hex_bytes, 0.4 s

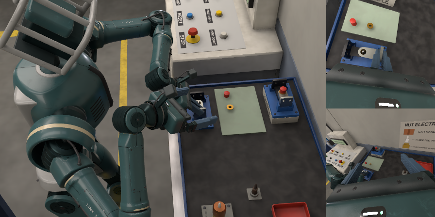R 34 819 715, 76 40 51, 55 1 -83, 110. L 51 1097 937, 62 78 3, 5 0 -100, 7. Base. Camera 1173, -5 75 65, 100 7 0

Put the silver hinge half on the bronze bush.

8008008008008008000007CF805845800800800FFF800800800
